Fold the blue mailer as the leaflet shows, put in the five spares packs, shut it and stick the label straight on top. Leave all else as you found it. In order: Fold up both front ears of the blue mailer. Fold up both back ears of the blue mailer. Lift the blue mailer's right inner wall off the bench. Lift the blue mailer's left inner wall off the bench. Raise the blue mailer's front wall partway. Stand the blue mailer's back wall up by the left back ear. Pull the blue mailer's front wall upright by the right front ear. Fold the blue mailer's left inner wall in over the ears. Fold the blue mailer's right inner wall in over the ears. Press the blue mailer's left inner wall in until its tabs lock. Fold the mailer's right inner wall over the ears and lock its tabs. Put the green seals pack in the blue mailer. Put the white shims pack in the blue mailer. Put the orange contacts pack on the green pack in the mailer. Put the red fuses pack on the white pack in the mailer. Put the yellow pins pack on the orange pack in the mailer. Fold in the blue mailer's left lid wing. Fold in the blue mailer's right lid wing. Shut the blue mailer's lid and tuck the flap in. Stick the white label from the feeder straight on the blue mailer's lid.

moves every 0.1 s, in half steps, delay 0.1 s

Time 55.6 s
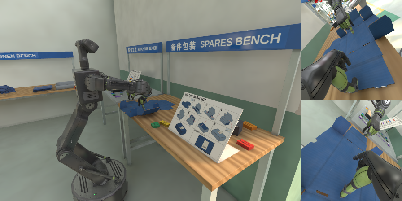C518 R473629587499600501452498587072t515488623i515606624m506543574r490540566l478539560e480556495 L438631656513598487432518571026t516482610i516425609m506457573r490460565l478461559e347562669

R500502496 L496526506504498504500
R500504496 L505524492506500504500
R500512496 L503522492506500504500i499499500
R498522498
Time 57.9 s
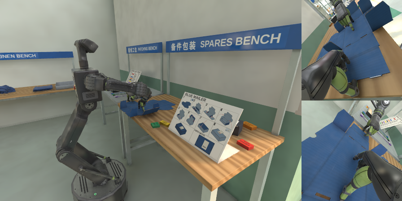C518 R473636588500600503452498588077t515482620i515605624m506543574r490540566l478539560e480562497 L438637655510599491430513570033t515487609i516421609m506456574r490460566l478461559e351564669

Ri500496501 Lt503496500
Rt499502501i500495501
Ri500495501 Lt503496500
Ri500494502 Lt503496500
Rt498503501i500492502
Ri500491502
Ri500490502 Lt503495500
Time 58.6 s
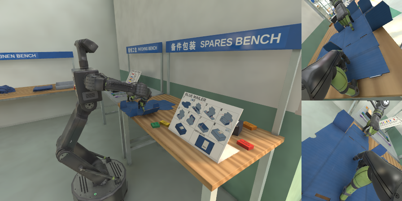C518 R472636588499600503452497588077t515481619i515604624m506543574r490540566l478539560e479562497 L438637655510599491430513570033t515486608i516421609m506456574r490460566l478461559e351564669

Rt498502501i500489503
Ri500488503 Lt504495500
hold
hold
hold
Rt499504502i501488503
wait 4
Rt498504501 Lt504494501
R503526488
L505504486500500502500
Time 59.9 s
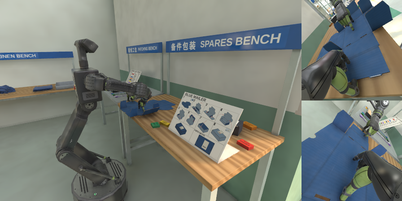C518 R472636588499600503452497588077t515481619i515603624m506543574r490540566l478539560e479562497 L438637656510599491430513570032t515486608i516421609m506456574r490460566l478461559e351564669

R501526492 L505502484505500508500t504494500
R499526494 L508500483513500515500
L508492483516500519500
R501526492 L507482485515500517500
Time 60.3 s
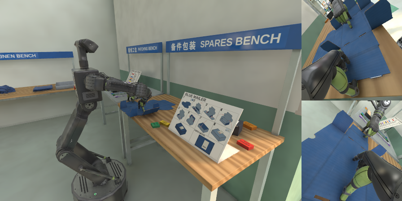C518 R472636588498600504452495588077t515480618i515601625m506543574r490540566l478539560e479563496 L438637655501600500430500571034t515488610i516421609m506456574r490460566l478461559e354561669

L505474484t504492498e512472503
Ri500490502 L506472482500500500500t504491498
L508472483493500493500t504491497
L508474483487500489500
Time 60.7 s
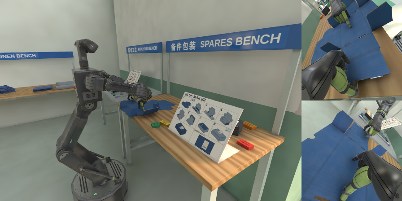C518 R472636588498600504452495588078t515479618i516601625m506543574r490540566l478539560e479563497 L439632654499600502430498571034t515488610i516421609m506456574r490460566l478461559e355557670

Rt497505503 L508474481485498487500t505490497
L510476479485498487500t504490497
L510478477485500487500t504490497
L510482477485500487500t504490497
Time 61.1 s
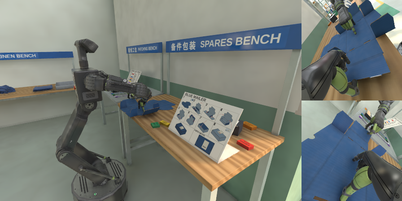C518 R472636589498600505452495588078t514478618i515600625m506543574r490540566l478539560e479563497 L440626653508599493430511570032t516486608i516421609m506456574r490460566l478461559e350558670

L510492479
hold
hold
Lt502495500
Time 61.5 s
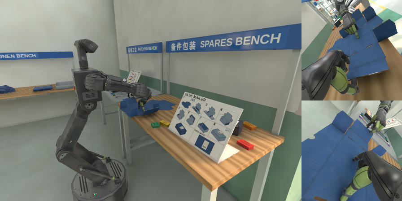C518 R472636588498600505452495588078t514478618i515600625m506543574r490540566l478539560e479563497 L440624652512599489430516570029t517483606i516421609m506456574r490460566l478461559e349559670

hold
Lt502496501
Ri501491502
Lt502495501
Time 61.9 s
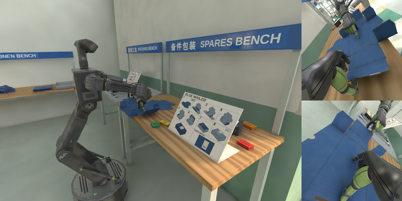C518 R472636588498600504452495588078t514478618i515600625m506543574r490540566l478539560e479563497 L440624652512599489430516570031t516485607i516421609m506456574r490460566l478461559e350559670

hold
Rt499506502
Lt502494501
hold
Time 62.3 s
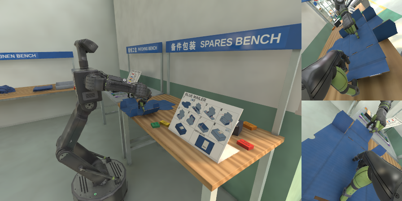C518 R472636588498600504452495588078t514479618i515600625m506543574r490540566l478539560e479563497 L440624652511599489430516570033t516486608i516421609m506456574r490460566l478461559e350559670

Rt498504502i501491502
hold
Lt502492500
hold
Rt498505502 Lt502491500
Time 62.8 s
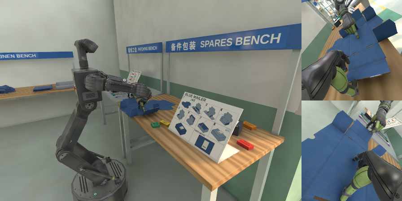C518 R472636588498600504452495588078t514479618i515600625m506543574r490540566l478539560e479563497 L440624652511599489430516570033t516487609i516421609m506456574r490460566l478461559e350559670

Lt502491499
hold
Lt502490499
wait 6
Rt499505502
hold
hold
hold
hold
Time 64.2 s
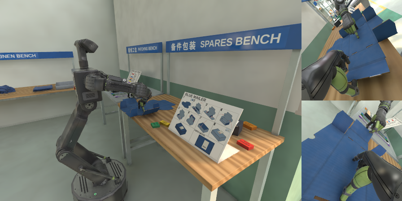C518 R472636588498600504452495588078t514479618i515600625m506543574r490540566l478539560e479563497 L440624652511599489430516570033t516487608i516421609m506456574r490460566l478461559e350559670

hold
hold
hold
Lt503490500
hold
Rt498504502
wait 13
L494522505500500502500
L484538525
L484546527
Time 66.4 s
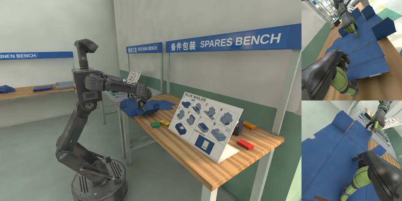C518 R472636588498600504452495588078t514479618i516601625m506543574r490540566l478539560e479563497 L438628655510599490430514570029t516483609i516421609m506456574r490460566l478461559e349560670

L489542517498500498500
L494534505496500496500t501498500
L500524496495500494500t500501500
L509514483t500502500
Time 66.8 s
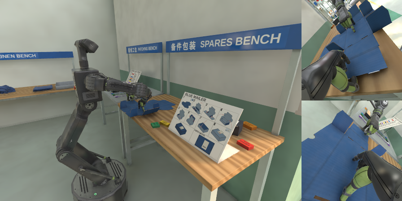C518 R472636588498600504452495588078t514479618i516601625m506543574r490540566l478539560e479563497 L437636657513598487431518570026t517480609i516421609m506456574r490460566l478461559e349565669

L518504471t500502500e514500499
L523496464t500500499e514496499
Ri500491502 L523490460t501497499e512498499
L521474462e508488503
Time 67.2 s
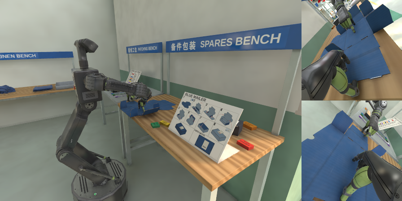C518 R472636589498600505452495588075t513480618i515597626m506543574r490540566l478539560e479563497 L439636654513598488431518570035t515489610i516421609m506456574r490460566l478461559e350564669

L521456466t503493497
L519446463t503491497
Rt501503501i501498500 L521450464t501494497
Ri501498500 L516452473t499501500
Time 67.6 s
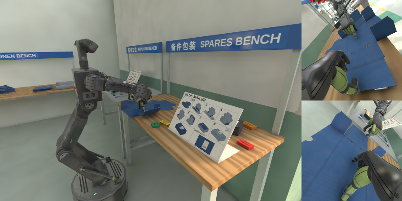C518 R473636588498600505452494588074t512481618i515596626m506543574r490540566l478539560e479563496 L443626646513598487431519570029t517482607i516421609m506456574r490460566l478461559e352560669

Rt503502501 L516452471t499503501
L523448464
Ri502497501 L528444454
Rt503502502 L533446447e528470500
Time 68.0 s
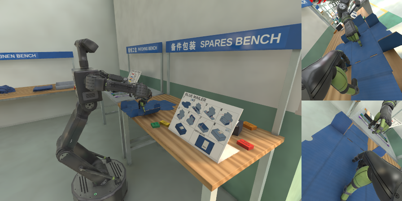C518 R473636588498600505452494587074t513481618i515596626m506543574r490540566l478539560e479563496 L448615638513598487431519570031t516485608i516421609m506456574r490460566l478461559e354556670

L535452441
Rt503502502 L537462437
Rt503502501i501497501 L540474433
L542484431
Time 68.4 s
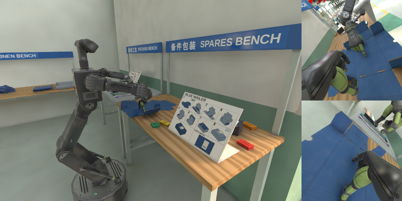C518 R473636588498600505452495588074t513481619i516596626m506543574r490540566l478539560e479563497 L455608627513598487431519570031t516485608i516421609m506456574r490460566l478461559e360552669

Rt504502501 L535490441e549486488
L500492496e502490500
L465490555e451504512
Ri501497500 L447482586e426506516
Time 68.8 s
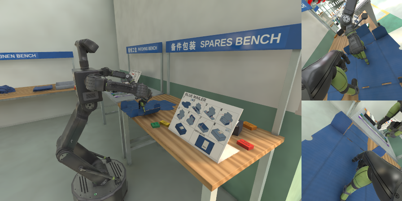C518 R473636588498600505452495587073t514481619i516597626m506543574r490540566l478539560e479563497 L457605623513598487431518570031t516485608i516421609m506456574r490460566l478461559e364550669

Ri501498500 L447474586498500500500e433494512
L463464559
Ri500499501 L481452533
Ri501498501 L492444517
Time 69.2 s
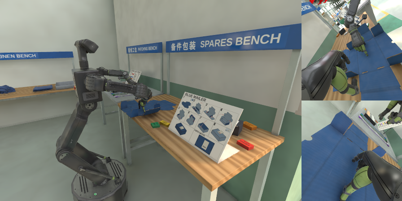C518 R473636588498600505452494587074t514481618i516596626m506543574r490540566l478539560e479563496 L449598636514598486431519570031t516485608i516421609m506456574r490460566l478461559e354548670

L495446510
L496464504
hold
Ri500499500
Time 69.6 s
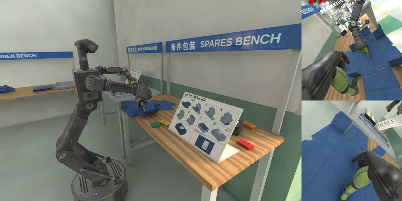C518 R473636588498600505452495587074t514481619i516596626m506543574r490540566l478539560e479563496 L448590638513598487431519570031t516485608i516421609m506456574r490460566l478461559e353546671

hold
Rt504502501 L500500500
hold
L500500500
hold
L500500502
hold
L500498500
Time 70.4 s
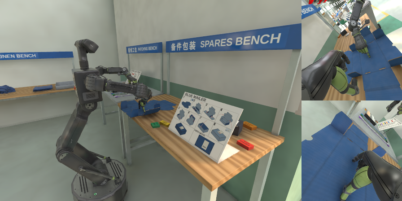C518 R473636588498600505451494587074t514481618i515597626m506543574r490540566l478539560e479563496 L448590638513598486431519570031t516485608i516421609m506456574r490460566l478461559e353546671

hold
Ri501498501
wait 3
Ri500499500
hold
Ri500500499
Ri500501500
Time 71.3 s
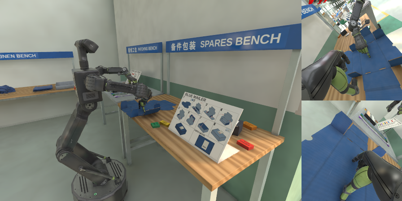C518 R473636588498600505452494587073t514481618i515597626m506543574r490540566l478539560e479563496 L448590638513598487431519570031t516485608i516421609m506456574r490460566l478461559e353546671

hold
hold
hold
hold
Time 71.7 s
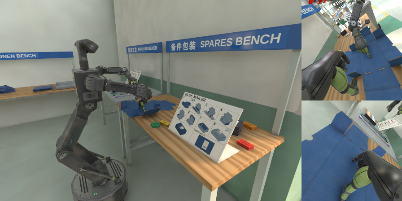C518 R473636588498600505451495587073t514482619i515597626m506543574r490540566l478539560e479563496 L448590638513598487431519570031t516485608i516421609m506456574r490460566l478461559e353546671

Ri500501499
Ri500502499
Ri500503499
Ri501502500
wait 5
L486538523
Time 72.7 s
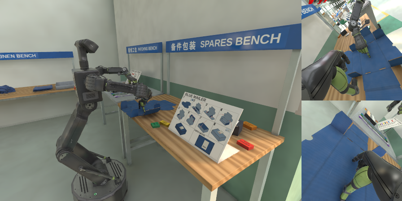C518 R473636588498600505452495587074t514482619i516597626m506543574r490540566l478539560e479563496 L448590638513598487431519570031t516485608i516421609m506456574r490460566l478461559e353546671

Ri500502499 L474578544
Rt504501501 L468598551e476536500
L470598548e482530498
L474600542500498500500e488534497
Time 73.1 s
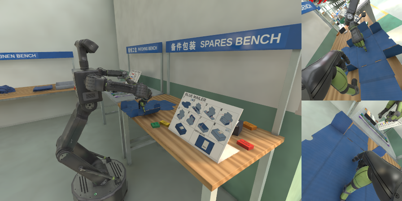C518 R473636588499600505452495587074t514482619i515598625m506543574r490540566l478539560e479563497 L444604645513598486431519570031t516485608i516421609m506456574r490460566l478461559e349551671

Ri500501500 L477600538e492540495
L479596534e501540494
Rt505501502i501500501 L484592527504500500500e508534495
Ri501499501 L493574513506500504500
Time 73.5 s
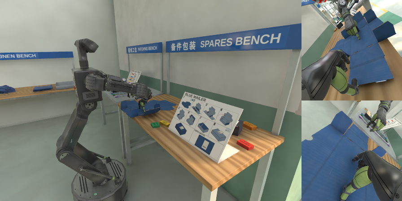C518 R473636588498600505451495587074t514481619i515598625m506543574r490540566l478539560e479563497 L439628654513598486430519569031t516485608i516421609m506456574r490460566l478461559e349561669

L500554500507500507500
L507526489506500504500
L507508485
L510504481
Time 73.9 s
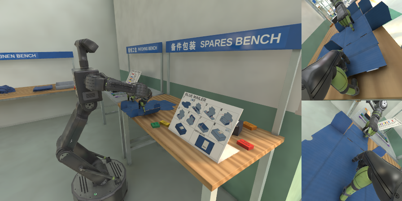C518 R473636588499600505451495587075t515480619i516597626m506543574r490540566l478539560e479563497 L439637654510599490430514570031t515485608i516421609m506456574r490460566l478461559e352563669

Rt504503501i500501499 L510504481
Rt504504501 Lt500501501
Ri500502499
Rt505503501i500501500
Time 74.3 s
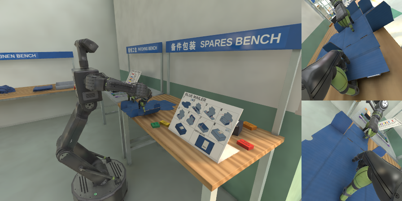C518 R473636588499600505451495587074t514481619i515597625m506543574r490540566l478539560e479563497 L440637652510599491430514570031t515485608i516421609m506456574r490460566l478461559e353563669

Rt505501502i500500501 Lt501501501
Rt504501502i500499501
Ri500498500
Ri501499500
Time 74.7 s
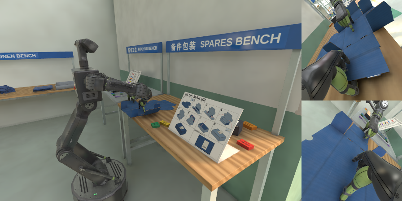C518 R473636588499600505451495587075t514480619i515597626m506543574r490540566l478539560e479563497 L440637652510599491430514570032t515485608i516421609m506456574r490460566l478461559e353563669

Rt505504501
hold
Lt501502501
Rt505503502
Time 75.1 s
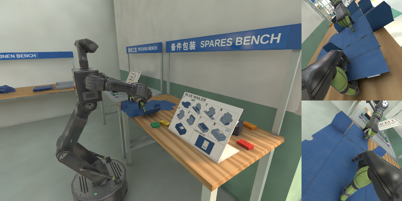C518 R473636588499600505451495587074t515481619i515597626m506543574r490540566l478539560e479563497 L441637652510599491430514570032t515485608i516421609m506456574r490460566l478461559e353563669

Ri501498501
Rt504503502 L498504498
Lt502501502
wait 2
L498504498
Ri501500500
hold
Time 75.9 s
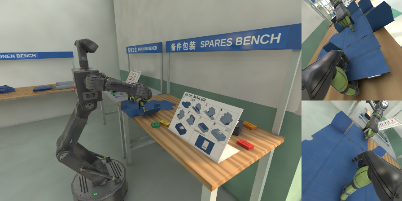C518 R473636588499600505452495587074t515481619i516597626m506543574r490540566l478539560e479563497 L441637652510599491430514570032t516486608i516421609m506456574r490460566l478461559e353563669

hold
Ri500501499
hold
Lt501500501
hold
Ri501499501
Rt504503501i501498501
Ri501497501
hold
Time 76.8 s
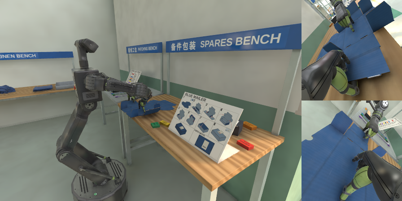C518 R473636588499600505452495587074t515481619i515598625m506543574r490540566l478539560e479563497 L441637652510599491430514570032t515486608i516421609m506456574r490460566l478461559e353563669

Ri501497501
Ri501496501
Rt503502502
hold
Ri501496501
Ri501496501 Lt502501501
Ri501495501
hold
L501502494496500498500
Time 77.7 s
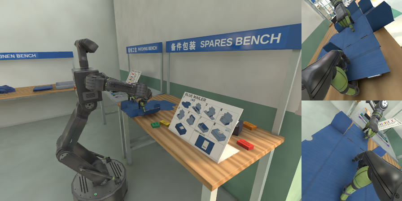C518 R473636588498600505452495587074t514480619i515597626m506543574r490540566l478539560e479563497 L441637652510599491430514570032t516485608i516421609m506456574r490460566l478461559e353563669

L503498490491500491500
L503496486485500487500
Rt503504502 L503496486487500487500
L505498488491500491500
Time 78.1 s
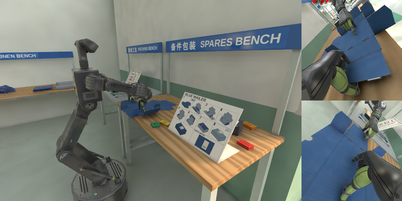C518 R473636588498600505452495587075t514480618i515596626m506543574r490540566l478539560e479563497 L442636650516597484431523569032t517486609i516421609m506456574r490460566l478461559e351565668

L505498488493500493500t500500501
L505498488492500495500t499500500
hold
L503500494498500498500
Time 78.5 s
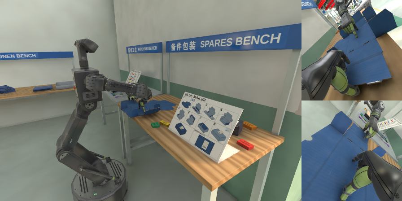C518 R473636588498600505452495587074t514480618i515596626m506543574r490540566l478539560e479563497 L442635648520596480432529567033t516486609i516421609m506456574r490460566l478461559e350567668

L502500496t500499500
hold
Lt500499499
hold
Lt500499499
Lt500499500
hold
